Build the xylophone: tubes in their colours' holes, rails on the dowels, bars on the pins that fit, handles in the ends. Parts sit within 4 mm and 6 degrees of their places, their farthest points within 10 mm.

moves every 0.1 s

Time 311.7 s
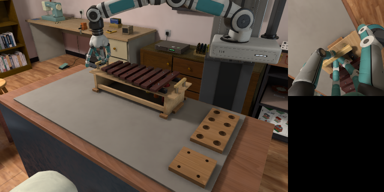C530 R441600531504600507582500443010t500486646i589471645m506510646r493510645l411471646e538518530

R502496500
hold
hold
Rt500529479m499475486r500478488
hold
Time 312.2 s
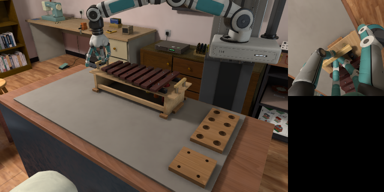C530 R441600531504600507582500443010t500485646i589471645m507510646r493510645l411471646e538517530

hold
R501494501
R501489501
R502482500
R502478500
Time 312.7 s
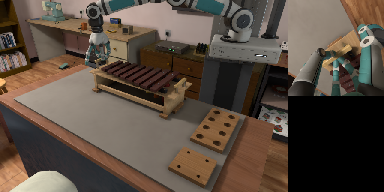C530 R441596531504600507582500443010t500485646i589471645m506510646r493510645l411471646e539516530

R502474500m500475485r499479488
R502473501
R503477501500500501500
R503488500
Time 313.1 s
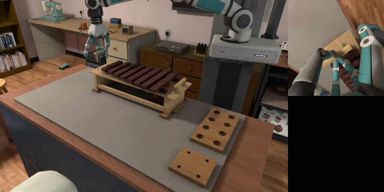C530 R441585531504600507582501443010t500485646i589471645m507510646r493510645l411471646e541512531

hold
Rt500530478m501475486r498479489
R502499501
hold
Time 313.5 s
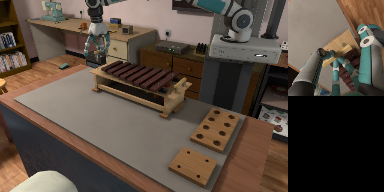C530 R442585531504600507582501443010t500485646i589471645m507510646r493510645l411471646e541511530

hold
R501499500
hold
R501502500
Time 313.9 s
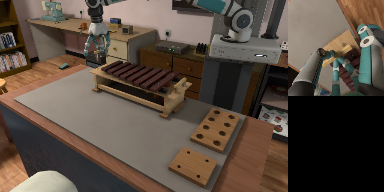C530 R442585531504600507582501443010t500485646i589471645m507510646r493510645l411471646e541511530

R501507500501500500500m502475487r497479490
R501514500
R501519500501499501500
R501519500
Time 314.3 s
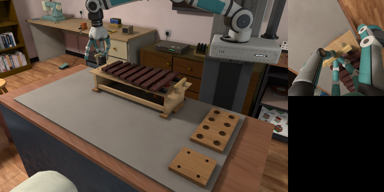C530 R441591531503600508582502443010t500485646i589471645m507510646r492510645l411471646e540513530

R501513500
R501506500
R501502501
hold
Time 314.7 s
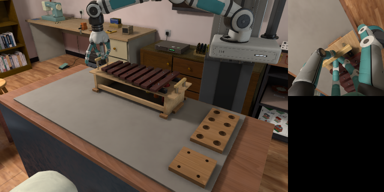C530 R441595531503600508583502444010t500485646i589471645m507510646r492510645l411471646e540514530

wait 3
Rt500530477m503475486r496479490
hold
hold
R502500500
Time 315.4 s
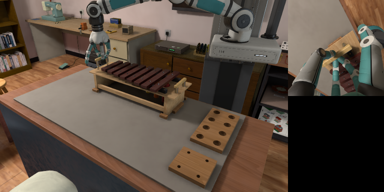C530 R441595531503600508583502444010t500485646i589471645m507510646r492510645l411471646e540514530

R502502499
R501503499
R501503500501501500500
R502503501
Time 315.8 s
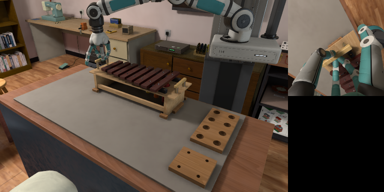C530 R441597531503600509582503443010t500485646i589471645m507510646r492510645l411471646e539515530

R502502500
Rm504475487r495479490
R501501500
hold
hold
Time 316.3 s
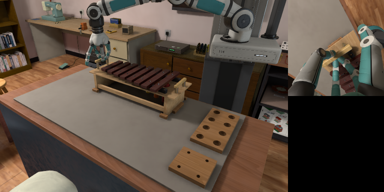C530 R441597531503600509582503443010t500485646i589471645m507509646r492510645l411471646e539515530

hold
R502503500
R502504500
R502505500
R502507500
hold
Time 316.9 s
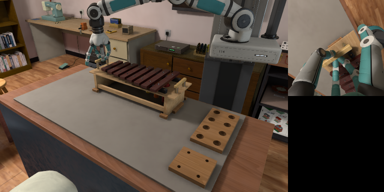C530 R441597531502600509582503443010t500485646i589471645m507509646r492510645l411471646e539515530

hold
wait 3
R502508499
R502510499
Rt500531476m504476488r494480491
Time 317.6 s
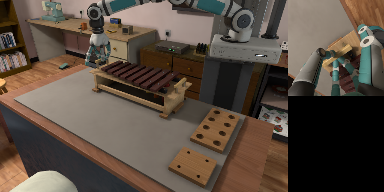C530 R441598531502600509582503443010t500485646i589471645m507509645r492509645l411471646e539515530

hold
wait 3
R502510499
R502512499
Rt500529480m485481484r514483485
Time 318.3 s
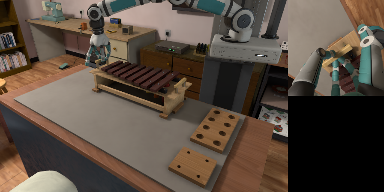C530 R441598531502600509582503443011t500485646i589471645m508509646r491509645l411471646e539515529

hold
R502510499
Rm488479483r511481486
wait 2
R502506499
R502504500t500528480m489478484r509481486
R502502500
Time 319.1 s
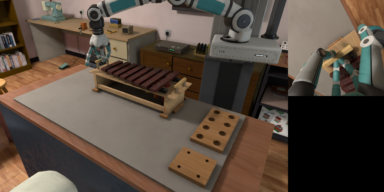C530 R441599531503600509582503443009t500486646i589471645m505510645r494510644l411471646e539515529

R501501500
R501500500
Rm490477483r508480486
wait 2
Rt500515491m495488492r504489494
Rt500501500m499500500r501500500
Rt500499500m500501500r500501500
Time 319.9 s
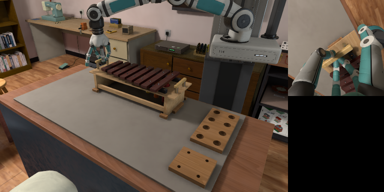C530 R441599531503600509582503443012t500484647i589471645m506511646r494511645l411471646e539515530

Rr500501500
Rt500500499m500500499r500500499
Rt500500499m500500499r499500499
Rt500496499m502503499r498502499
hold
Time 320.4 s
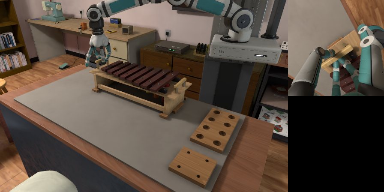C530 R441599531503600509582503443016t500482646i589471645m507513646r492513644l411471646e539516529

hold
Ri511497494m503503501r498502501l489497494
Rt500500501i516495491m503502501r498502502l484495490
Rm503502501r497502502l483495489
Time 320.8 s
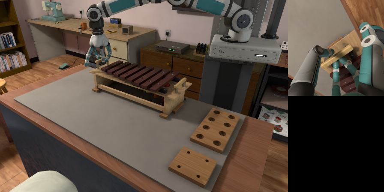C530 R441599531503600509582503443022t500479646i596469641m510516646r490515645l404469642e539516530

Ri513496491l487496491
Ri510497492r498501501l490497492
Rl493498494
R502496501498500501500i505498495
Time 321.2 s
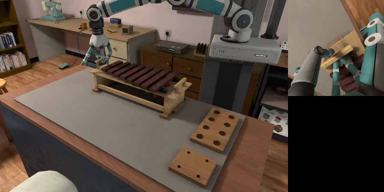C530 R441599531503600509582503443025t500479647i610464632m512517646r488516646l390465632e539516530

R501490502496499502500r500501500l496499496
R501485503495499502500
R501484502495500502500i501500499
R501488502496500502500
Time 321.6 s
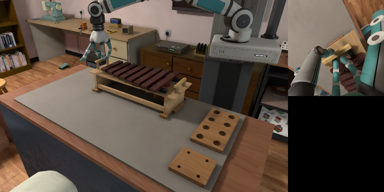C530 R441594531500600503582501443026t500479647i612463629m512517646r488517646l390465632e541511532

hold
R502499501499500500500l496498496
hold
R501499500
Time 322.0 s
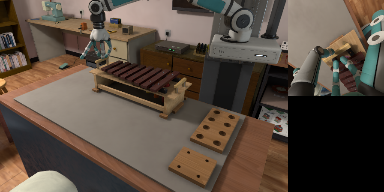C530 R441593532500600500583500443026t500479647i612464629m512517646r488517646l388464630e541510532

Rl499500499
hold
Rt500504500m499498500r502498500
R502500500t500506500m498496500r502496500
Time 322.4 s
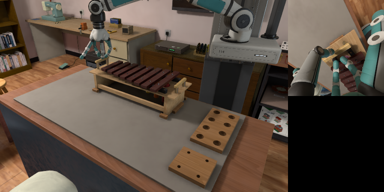C530 R441593532500600500583500444025t500480647i612464629m512517646r488517646l388464631e541510532

R502501500r502496500
R501501500t500506500m497496500r503496500
Rt500506500m497496500r503496500
Rm497496500r503496500
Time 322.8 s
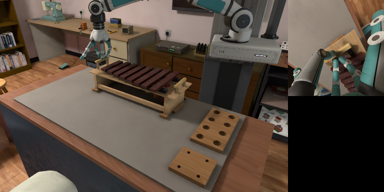C530 R441594531500600500583500444013t500487647i612464629m509512647r491513647l389464631e541510532

Rm497496500r503496500
Rt500504498m498498499r502498499
Rt500510494i498501502m495493495r505493495l501500500
R502500501t500501499i501500500m499499499r501499499l498499498
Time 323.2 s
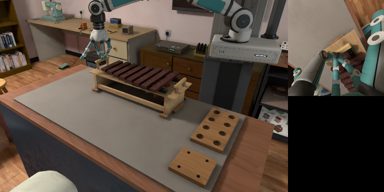C530 R441594531500600500583500444003t500493645i612464629m507508646r493509646l389464631e541510532

R502503501t500497502m499499501r501499501l497499497
R502505500l496499496
R502507500
R502511500t500499500l498499498
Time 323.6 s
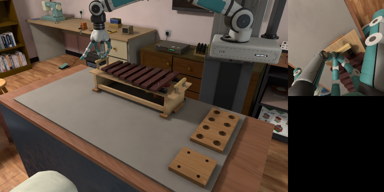C530 R441594531499600500583501444002t500491647i613463629m507506646r494506646l389464631e541510532

R502513500m499502501r501502501l498499498
R502513499m498503501r501503501l496499496
Rm498504502r501504502l498499498
R501511500t500501500m498505502r501505502
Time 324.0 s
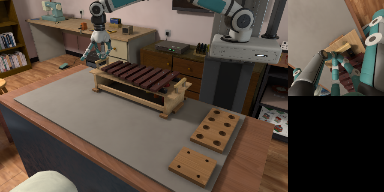C530 R442595531499600500583501443002t500490647i613463629m507505645r494505645l388464630e541510532

Rm498506502r501506502l498499498
Rr501506503l499500499
Rm497507503r501507503
hold
Rm497507503
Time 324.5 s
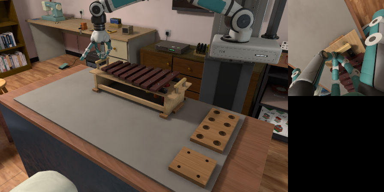C530 R442595531499600500583501444002t500491647i613463629m507506646r494506646l387464629e541510532

Rm497507502r502507503
Rm497508502r502507503
R501513499r502507503
R502516498m496507502r502507503
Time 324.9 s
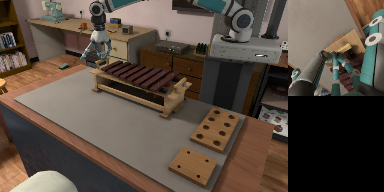C530 R441595531499600500583501444003t500491647i613463629m507507646r494507646l387464629e541510532

R503520498m495507502
R502523499
R501521500
hold
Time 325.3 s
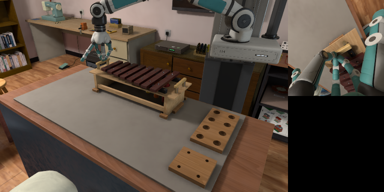C530 R442596531499600500583501444004t500491647i613463629m507508646r494508647l387464629e541510532

R501520501
Rm495507502
hold
Rr502507502
hold
Rt500499500
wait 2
R499520501r503507502
R498521502
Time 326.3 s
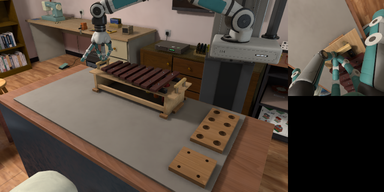C530 R442597531499600500583501444004t500490647i613464629m506508646r493508646l387464629e541511532

hold
Rt500501500
hold
Rm495507503r504507503
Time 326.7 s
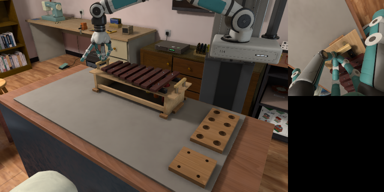C530 R442597531499600500582501443004t500490647i613464629m506507646r493507646l387464629e541511532

hold
hold
R499521501
R498521502m496509503r504509502
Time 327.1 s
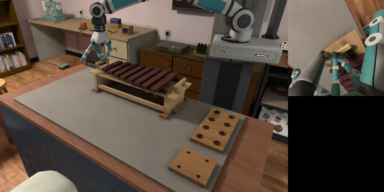C530 R441597531499600500582501443002t500491647i613463629m506507646r493507647l387464629e541512532

hold
hold
Rm498510503
Rr504509503
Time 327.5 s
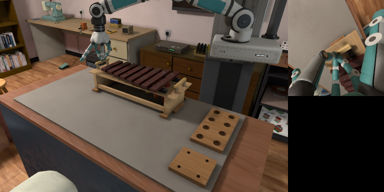C530 R441597532499600500582501443002t500491647i613464629m505506646r493507646l387464629e540512532

Rm499511504
Rm499511504r503509503
Rm499511504
hold
Rm500511504r502509504
Rm500512505
hold
Rm500512505r501510504
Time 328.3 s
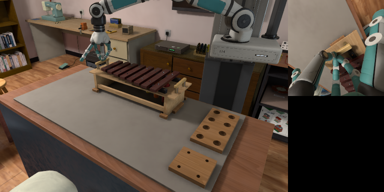C530 R441597531499600500583501444003t500491647i613463629m506507646r494508646l387464629e540512532

R501517501m501512505r500510504
R501513501m501513505
R502509500r500509504
R502505500
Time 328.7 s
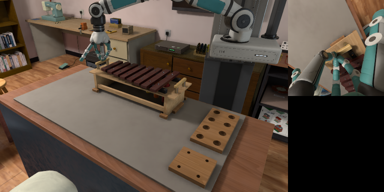C530 R440597532499600500582501443006t500491647i613463629m506510647r494510647l387464629e540512533

R503501500m502511505r499508504
R503499499m501509504r499506503
R502499499m501506503r499503502
Rm500502501r500500501
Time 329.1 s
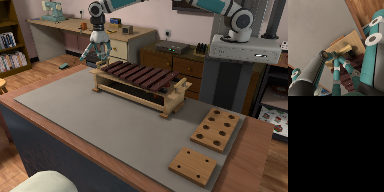C530 R441596532500600500582500443013t500491647i613463629m507516650r493515650l387464629e541512532

Rm499500500r501498499
Rm499498499r502496499
Rm502493497r502496498
Rm504492497r502495498
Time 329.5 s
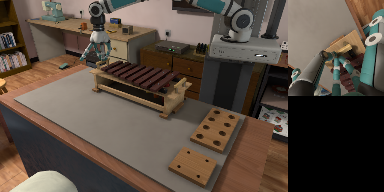C530 R441596531500600500583500444010t500491647i613463629m508514649r494512649l387464629e541511532

Rm503493497r502495497
R502502501m500496498r503495498
R502505500r500497499
R502507500m497500500
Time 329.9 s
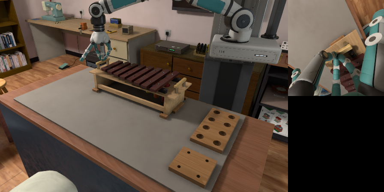C530 R441596531499600500583501444005t500491647i613463629m511507647r496507647l387464629e541511532

R502511500m498500500r498499500
R502514501m498500500r498500500
R501517501m498502501
R500520501m498503502r499503502
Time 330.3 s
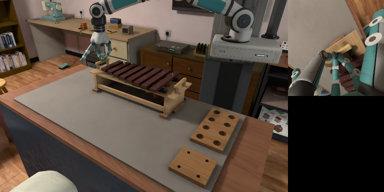C530 R441597532499600500583501444001t500491647i613463629m508503644r495504644l387464629e541512532

R501523500m497504503r499504503
R502525500t500499500m498506503r499505503
R501528500m498507504r499506504
R501529500m498508504r499508504
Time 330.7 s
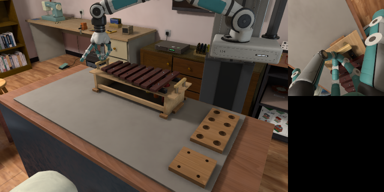C530 R441597532498600500582502444000t500490646i613463629m508502644r495503644l387464629e540512532

Rm497509505
Rm497510505r499510505
Rm496511506
Rm496512506r499511506
Rm496513506r500512506
Rt500500501m496514507r500513507
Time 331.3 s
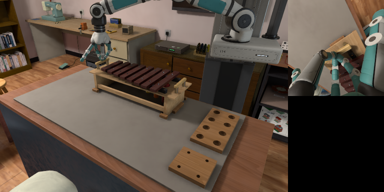C530 R441597532498600500582502444000t500490646i613464629m507502644r494504644l387464629e540513532

Rm495515507r501514507
Rm495516507r501515507
Rt500501500m495518506r501516506
R501530499m495519506r501517506
R501527498t500501499m495520506r501517506
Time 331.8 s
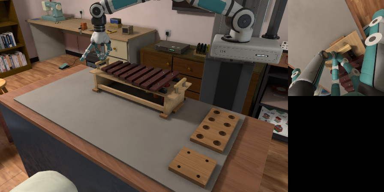C530 R441597532498600500582502443000t500490647i613463629m506503646r494504646l387464629e540513533

R501523498m494520506r501518506
R502518498m494521505
R502513498m495521505r501518506
R502508497m496520505
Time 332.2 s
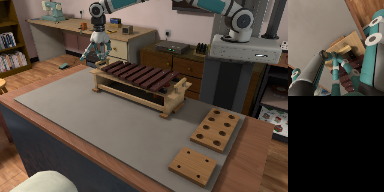C530 R441596532499600500582501443004t500491646i613464629m505508647r494509647l387464629e540512533

R503503497m496518504
R503501497m497515503r500511503
R502498498m496508500r501506501
Rm499491496r503495497
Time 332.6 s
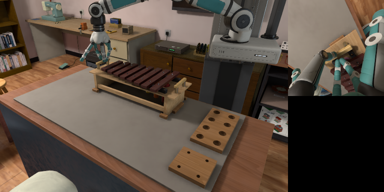C530 R441596531500600500583500444023t500491646i613464629m505525652r492522652l387464629e541511532

R502495500m500486495r503489495
Rm500487495r503489495
Rm499491497r500492497
Rm500494498r500495498
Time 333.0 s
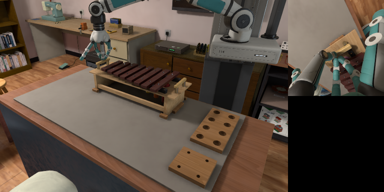C530 R441595531500600500583500444008t500491646i613464629m507512648r493511648l387464629e541510532

hold
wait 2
Rm499499500r501500500
R502500501m498499500r502500500
hold
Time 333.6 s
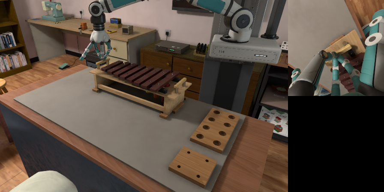C530 R441595531500600500583500444005t500491646i613464629m507508647r493508647l387464629e541510532

hold
hold
Rt500496500m501502499r500502499
R502499499t500493500m503505499r498505499
R503499499t500490500m505508499r495508500
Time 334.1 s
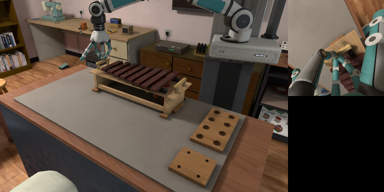C530 R441595531500600500583500444011t500486646i613464629m508510646r492510646l387464629e541510532

R504499499t500489500m506510500r494510500
R504498499
hold
hold
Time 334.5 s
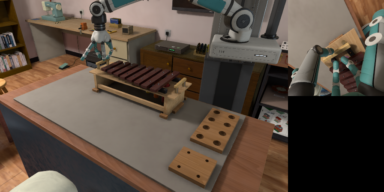C530 R442595531500600500583500444030t500477646i613464629m514519647r487519646l387464629e542509532

hold
hold
R502504500
R502510500
R501512500
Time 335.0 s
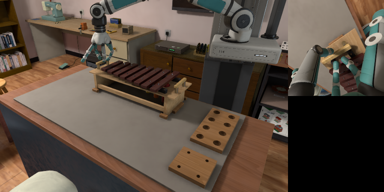C530 R442598531500600500583500444031t500477646i613464629m514519647r487519646l387464629e542509532

R501509501
R501505501
hold
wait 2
Rt500503500m498497500r501498500
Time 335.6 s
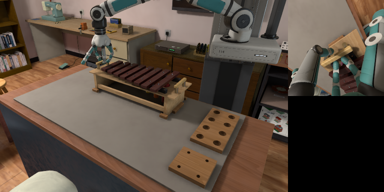C530 R442600531500600500583500444031t500477646i613464629m514519647r487519646l387464629e541511532

Rt500504500m497496500r502497500
Rt500504500m497496500
Rt500504500m497496500r502496500
Rt500504500m497496500r502496500
